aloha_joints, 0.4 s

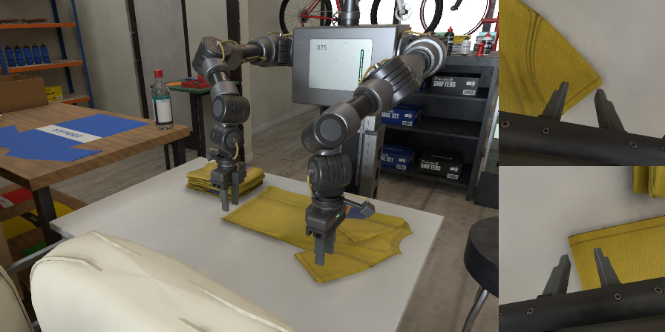R joints 94 9 -126 75 -56 13 70, 589 -140 57, 0 0 -100, -100 2 0, 37. L joints 87 2 -131 36 -61 30 42, 678 196 58, 0 0 -100, 100 -3 0, 41. Torso joints 728. Base. Camera 1351 452 560, -77 -52 -37, -55 83 -3
[1.526, 0.026, -2.288, 0.631, -1.060, 0.532, 0.730, 0.37, 1.639, 0.149, -2.203, 1.302, -0.984, 0.220, 1.221, 0.33, 0.728, 0.000, 0.000, 0.000]

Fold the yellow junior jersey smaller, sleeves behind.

[1.511, 0.019, -2.296, 0.612, -1.049, 0.535, 0.729, 0.37, 1.624, 0.149, -2.205, 1.297, -0.977, 0.211, 1.219, 0.33, 0.728, 0.000, 0.000, 0.000]
